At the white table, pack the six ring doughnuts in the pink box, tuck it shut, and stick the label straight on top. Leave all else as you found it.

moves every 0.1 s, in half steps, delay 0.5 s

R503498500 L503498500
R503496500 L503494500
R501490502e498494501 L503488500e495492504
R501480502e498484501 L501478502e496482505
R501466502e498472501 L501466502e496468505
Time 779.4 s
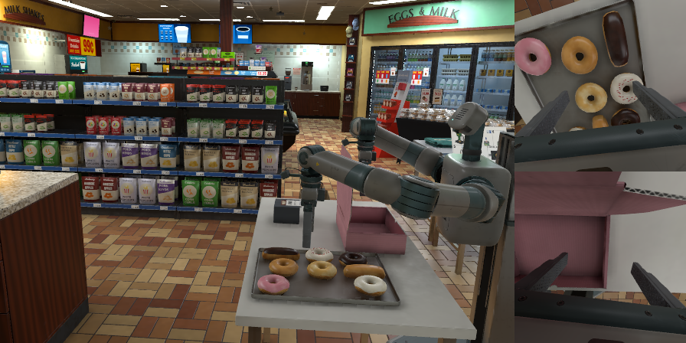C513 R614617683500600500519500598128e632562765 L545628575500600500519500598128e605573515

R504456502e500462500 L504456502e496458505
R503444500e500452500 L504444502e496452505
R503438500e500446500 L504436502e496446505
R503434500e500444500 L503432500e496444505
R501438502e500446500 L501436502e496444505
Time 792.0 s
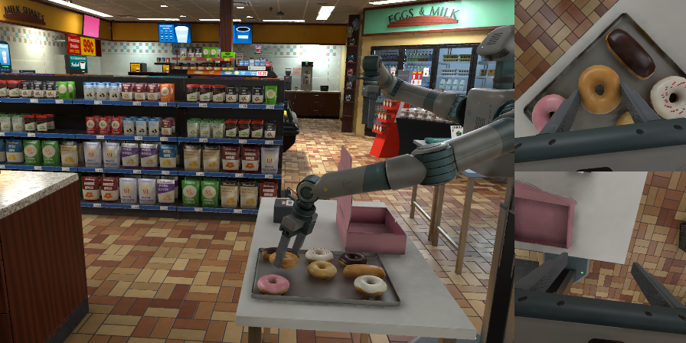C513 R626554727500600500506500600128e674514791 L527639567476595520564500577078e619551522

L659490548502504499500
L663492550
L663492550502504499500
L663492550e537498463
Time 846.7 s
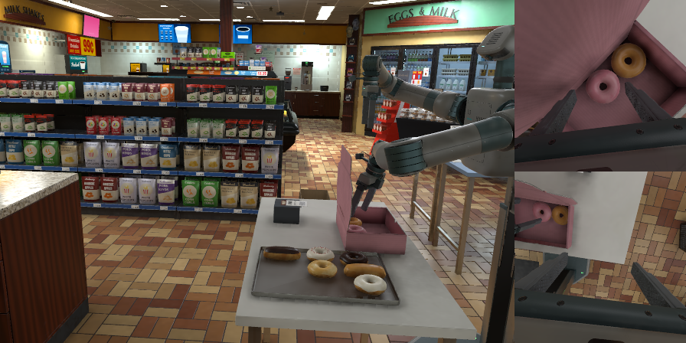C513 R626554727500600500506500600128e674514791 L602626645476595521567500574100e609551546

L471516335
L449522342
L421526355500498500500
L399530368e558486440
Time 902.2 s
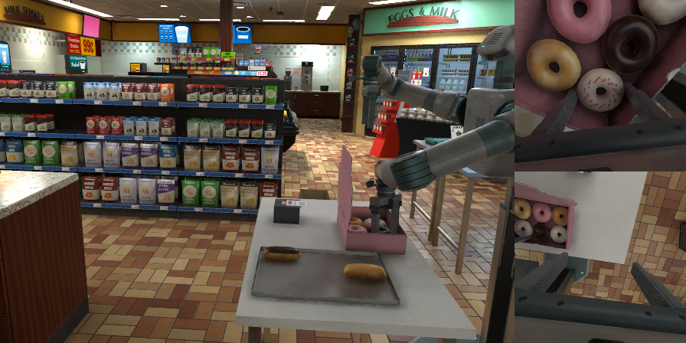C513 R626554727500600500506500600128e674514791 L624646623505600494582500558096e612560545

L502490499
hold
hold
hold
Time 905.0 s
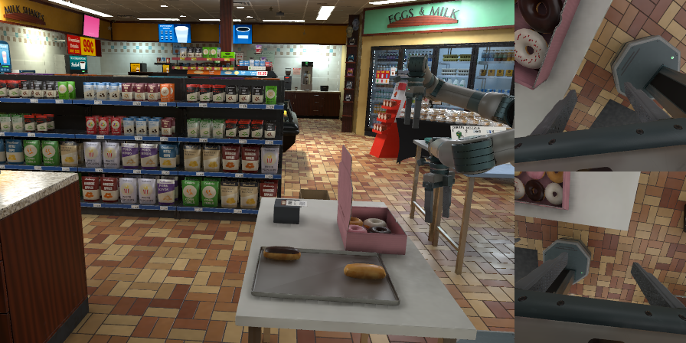C513 R675553729500600500508500600128e725514792 L671627626505600493583500556096e655551547

R479506488500514500493 L475482489500506500495
R449516478500528500481 L445464478503512500486
R410530462500548500500 L406440467503522500500
R383540449500564500487 L382426457504528502491
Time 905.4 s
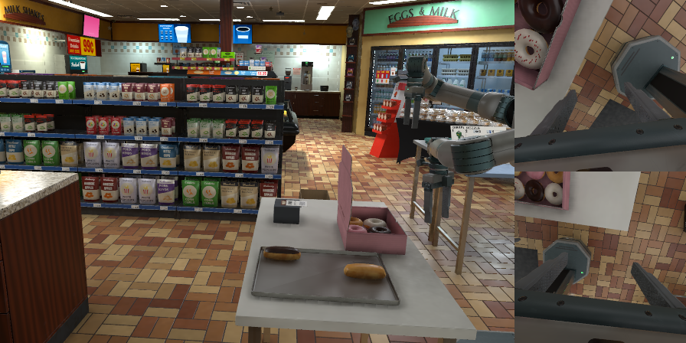C513 R675554729500600500508500600128e724514792 L671627626505600493583500556096e655551547

R367546443501574502500e397500437 L366416452504532502500
R360548441501578502487e397498429 L361412448504532502491
R358550441501580502500 L359408449504532502500
R356550442500580503488 L359408449504532502491
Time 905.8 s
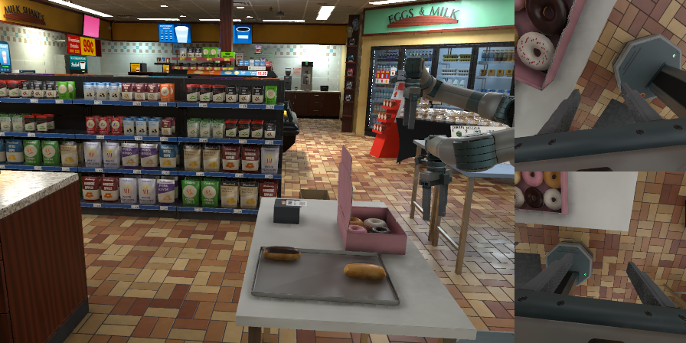C513 R668556727500600500521500598109e719514789 L663623623504600494586499551082e656547543

R356550442501580504500 L360408451504534502500
R356550442502580503487 L359410449504534502491
R355548440502580503500 L359410449505534504500e495452514
R355548440501580502488 L357412451504534505495e492454526
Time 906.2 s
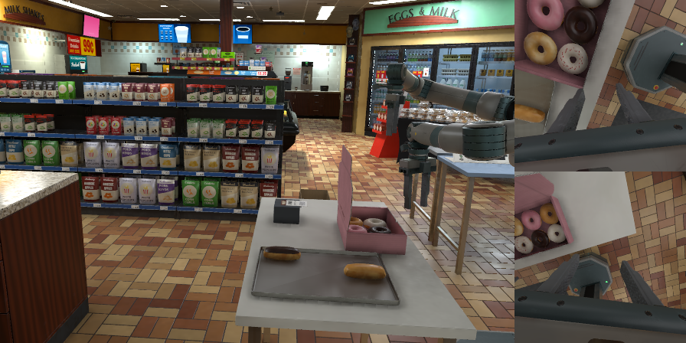C513 R646564718501600500559499580083e702514779 L641610616503600495594499535064e657536536

R357548443501580504500 L355420457504534505500e482458550
R366546445501576504494 L355434467504532505500e478470568
R387540454501564504500 L370456481502528503500e474482583
R412530465501550504500 L395476492502522503500e477490581
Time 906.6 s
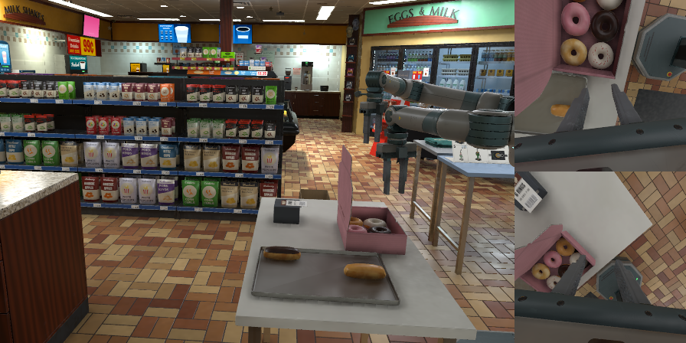C513 R622572709502600500589499546058e686516763 L617595608503600497599498517046e657529535

R449518481501532504500 L434490498e483500562
hold
L494498502498504504500
R502496499
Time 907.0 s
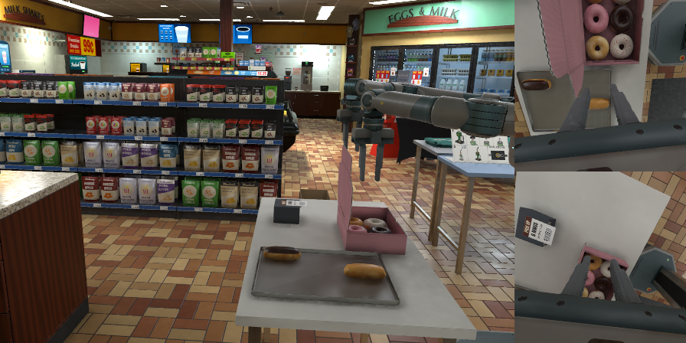C513 R599580700502600500600498506040e672519744 L593584602501600500600499499041e655523544

L503498500
hold
R500514500500500500497 L500514500500498500497
R500540500499502498500 L498540501
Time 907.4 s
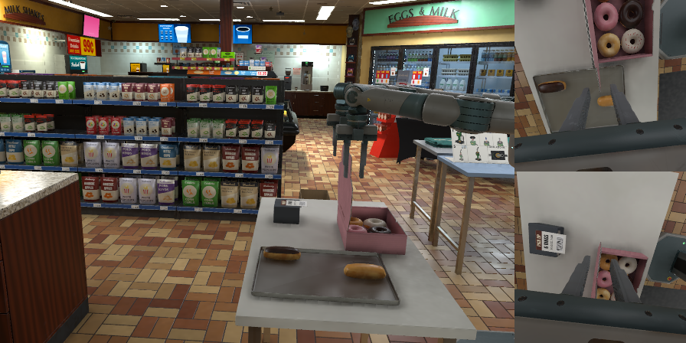C513 R593583698500600500600500492040e669520737 L585582602501600500600499493041e653522550

R503564500499502498497 L501566502502498499497
R503576500 L501578502
R503566500500502500497 L503566500500500500497
R503540500 L503540500
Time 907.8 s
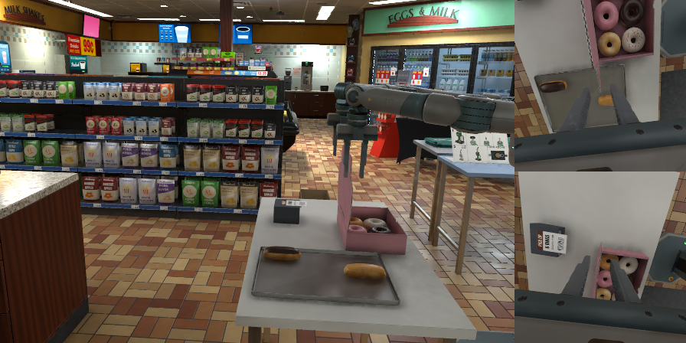C513 R592583697500600500600500492037e669520737 L584583602500600500600500492038e653522550

R504516499500500500497 L504516499500500500497
hold
R504498499500500500497 L504498499500500500497
R503498500
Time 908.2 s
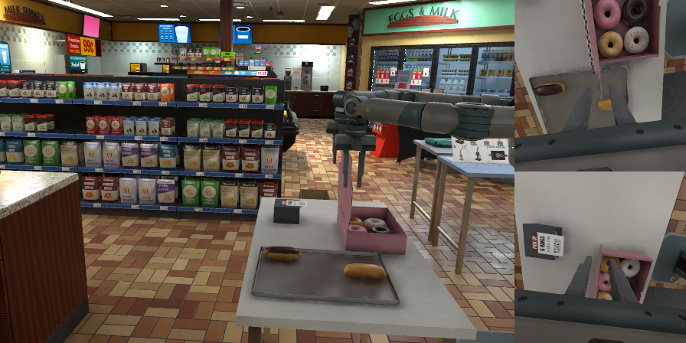C513 R592594698501600500600499491031e668526737 L584594602501600500600499493032e652529550

R503498500500500500497 L501498502500500500497
R503498500
R503498500500500500497 L503498500500500500497
hold
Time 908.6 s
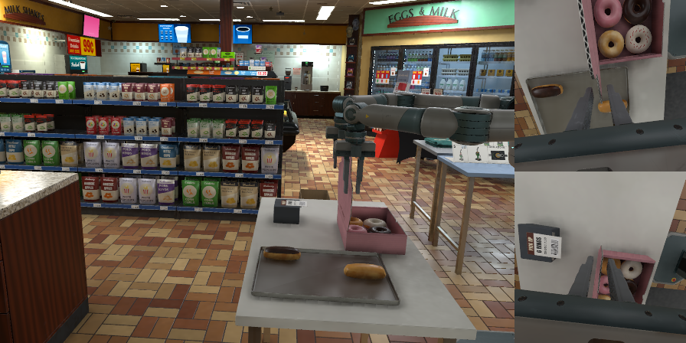C513 R592596697501600500600499490025e668528737 L584596602501600500600499493026e652530550

R503498500501500502497 L504498499500500500497
hold
R503498500500500500497 L502498499501500502497
hold
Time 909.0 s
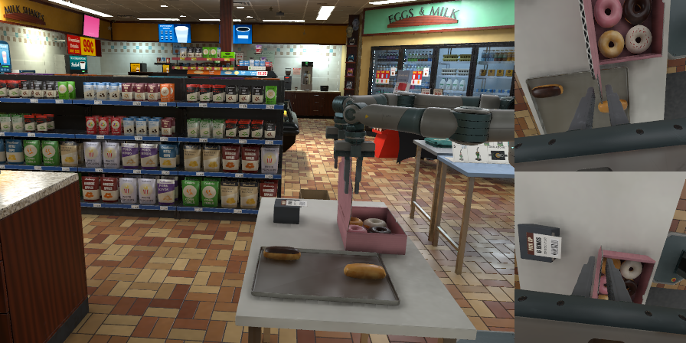C513 R592596698501600500600499490019e668528737 L584596603501600500600499493020e652530551

R503498498498500501497 L502498499500500500497
L504498499
R503498500500500500497 L504498499500500500497
R503498500500500500500
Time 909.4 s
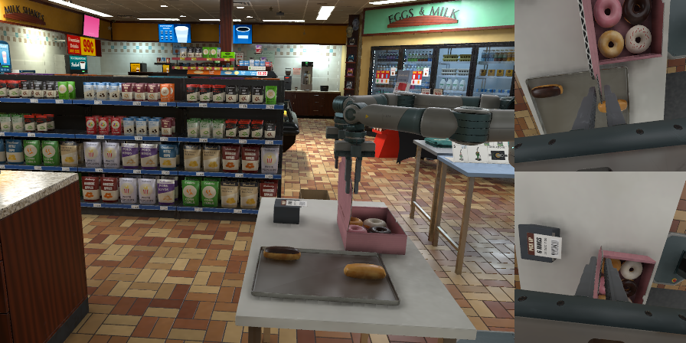C513 R592596698500600500600500490013e668528737 L584596603501600500600499493014e652530551

R503498500500500500497 L503498500500500500497
hold
hold
hold
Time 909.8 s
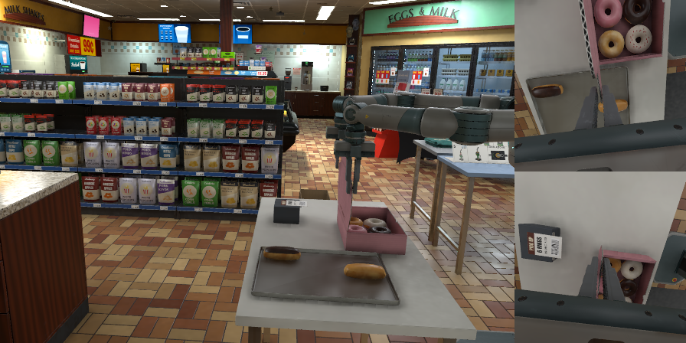C513 R592596698500600500600500490004e668528737 L584596602501600500600499493005e652530550

hold
R504498499500500500507 L503498500498500501507
R506498498500508500500 L506498501498492501500
R510498497500520500500e494504492 L510498500498480501500e500496503
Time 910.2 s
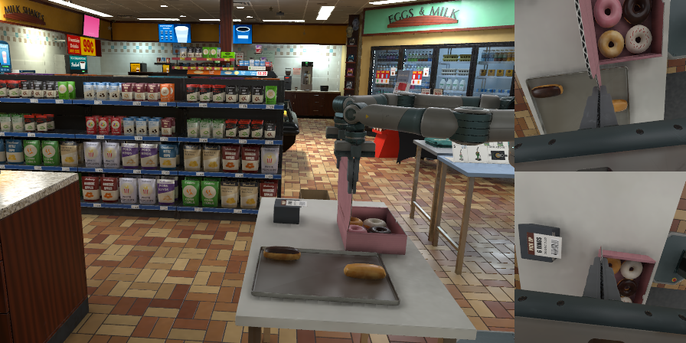C513 R592596698501600500600499490002e668528737 L584596602501600500600499493002e652530550

R516498495500538500500e501498502 L518498501500462500500e500496497
R522498493500554500500 L524498502500446500500
R527498490500566500500 L528498504500434500500
R528498487500572500500 L529498509500428500500
R528498484500574500500 L528498512500426500500
R526498481500574500500 L528498514500424500500
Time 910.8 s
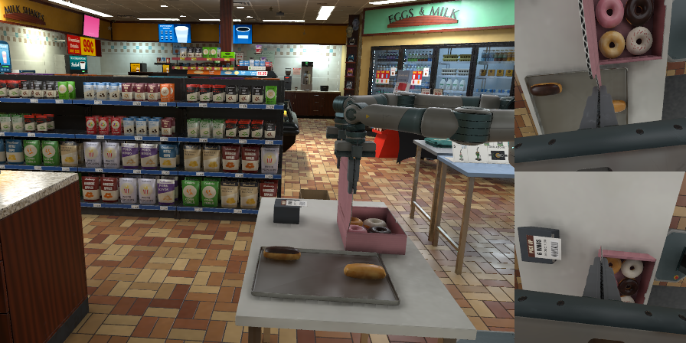C513 R593596697501600500598499481002e669528738 L585596602500600500600500502002e653530549

R525498480500574500500e498502497 L525498517499424498500e499498506
R521498477500576500500e497498492 L524498520499424498500
R518498474499576498500e493502488 L523498521499424498500
R517498473500576500500e492502486 L521498522500424500500
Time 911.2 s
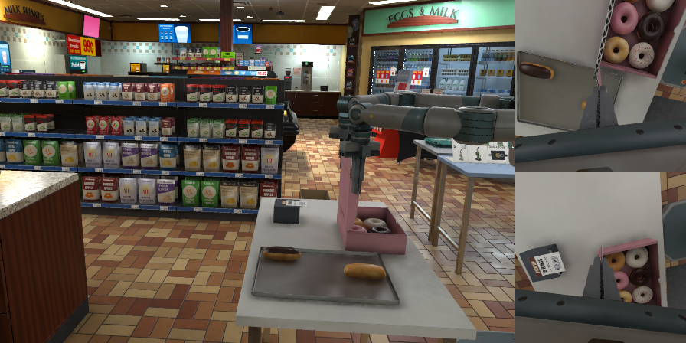C513 R597596696500600500584500446002e670527741 L589596603500600500592500539002e654530546

R519498471500574500500e493500488 L522498523500424500500
R520500470500574503500 L525500524501426502500
R528504470499572506500 L530504525502426506500
R532506469499570508500 L535506524503430508500
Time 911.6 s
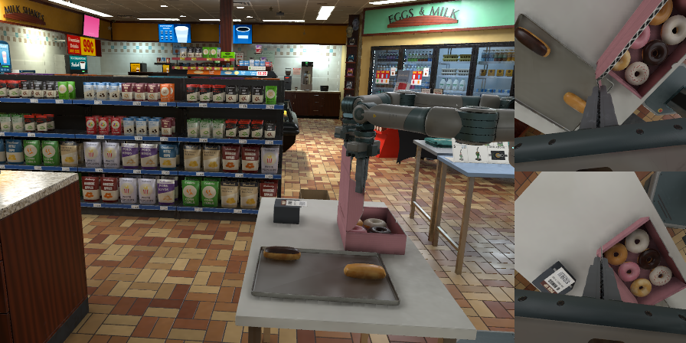C513 R600596693500600500554500416002e671526742 L593596606500600500568500573002e654530545

R540512471495562511500 L541512519505438511500
R548518477495546514500 L549516513507454512500
R559528482496530518500 L561528505507470517500
R575542487498514524500e514516529 L574542500507484522500e524524438
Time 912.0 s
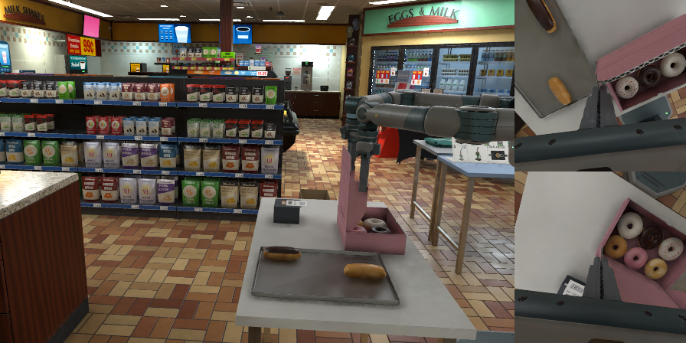C513 R603596688498600500515501401002e671526742 L596597610498600500532501595002e654529545

R580556491499506533500 L581556495506494532500
R580568494500500544500 L580566494505498544500
R574576496502500553500 L573574491505500551500
R566582496502500558500 L564580493505500558500
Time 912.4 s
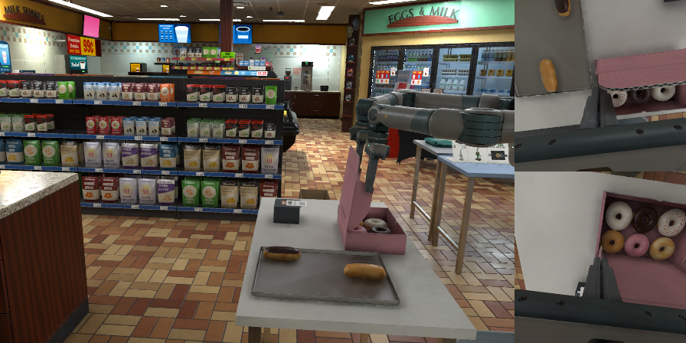C513 R609598685488599501486499401003e674526748 L603599613488599501503499600003e656531539

R554580496503500555500 L554576496506500555500
R542570497501500546500 L540566498505500548500
R529548496500500534500 L529546499505500534500
R519528499
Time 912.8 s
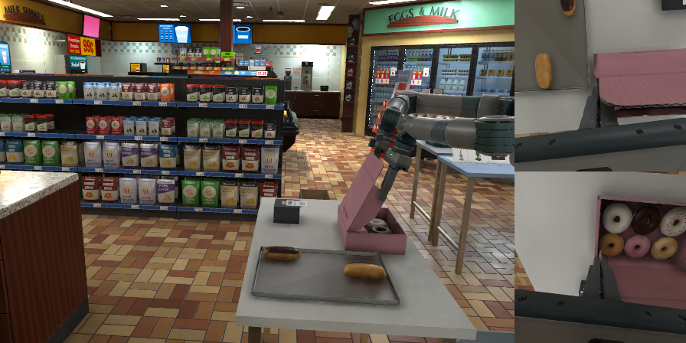C513 R621607683463593502484496401003e680530758 L615608612464593504501496600003e661537527

hold
L506500501
hold
hold
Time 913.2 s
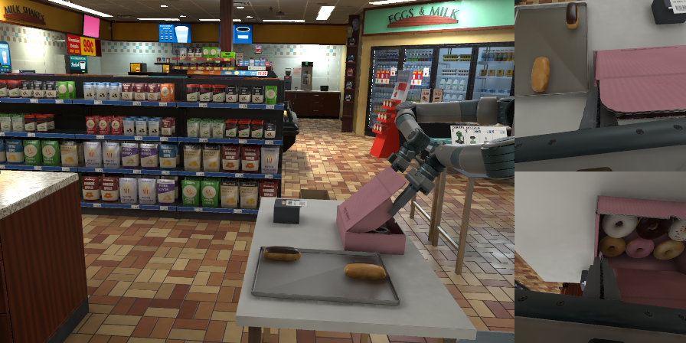C513 R628619682438578504486494401002e683545761 L622619611438578507503494600003e665551523

hold
hold
L504498502
hold
hold
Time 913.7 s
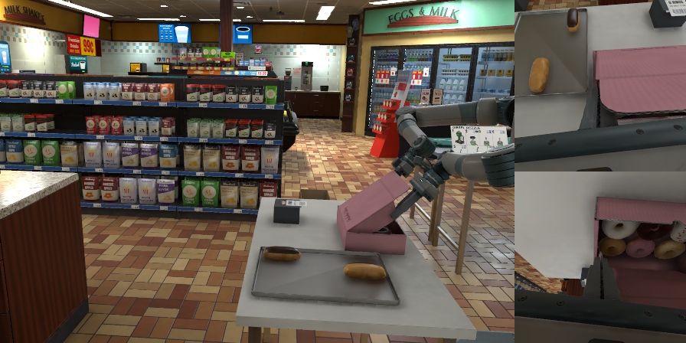C513 R629620682435576504486493401002e683547761 L623621611435576507503493600002e666553523

R504502502499498498516
R504502505
hold
R504496502500500500500
R517480500
R532462499
R543450498
R542450499
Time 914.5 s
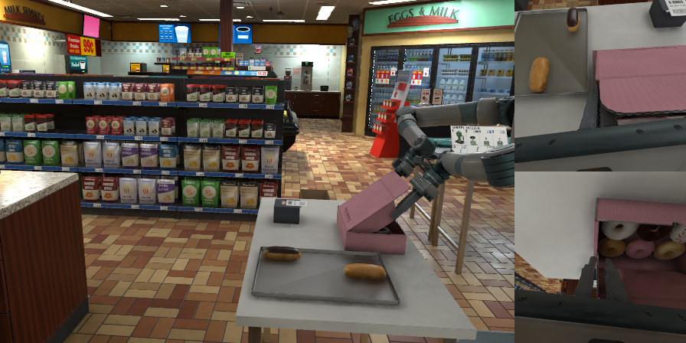C513 R630620683436577503486493401018e684547762 L623620611436576507503493600002e666553523

R530462500
R516480505
R510492527e519488526
R506498552499500498500e541484549
